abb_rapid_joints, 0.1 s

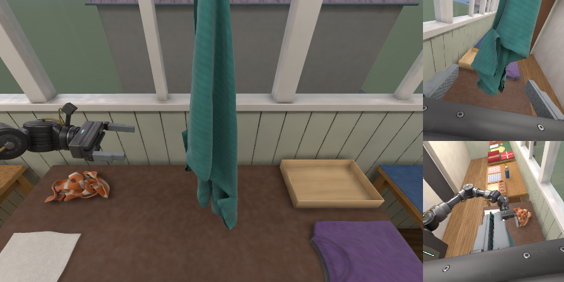R joints 132 16 -91 54 -40 68 -85, 550 8 896, -8 90 -42, 100 10 1, 5. L joints 75 62 -82 93 -21 51 -115, 562 243 466, 9 -98 -17, -100 -9 0, 110. Torso joints 922. Base. Head 0 40. Camera 135 0 827, 77 0 -64, 0 -100 0
T_ROB_R: MoveAbsJ [132.1,15.8,-91.0,53.6,-40.1,68.1,-85.4], vmax, fine, tool0;
T_ROB_R: g_MoveTo 4.5;
T_ROB_L: MoveAbsJ [75.1,61.7,-81.8,92.8,-20.8,50.8,-114.5], vmax, fine, tool0;
T_ROB_L: g_MoveTo 110.0;
Set_torso [921.5];
Set_base [0.0,0.0,0.0];
Set_head [-0.1,40.1];

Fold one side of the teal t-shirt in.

T_ROB_R: MoveAbsJ [131.8,13.5,-94.0,48.7,-37.1,76.6,-87.5], vmax, fine, tool0;
T_ROB_R: g_MoveTo 0.0;
T_ROB_L: MoveAbsJ [75.1,61.7,-81.7,92.8,-20.8,50.8,-114.5], vmax, fine, tool0;
Set_head [-0.1,40.0];
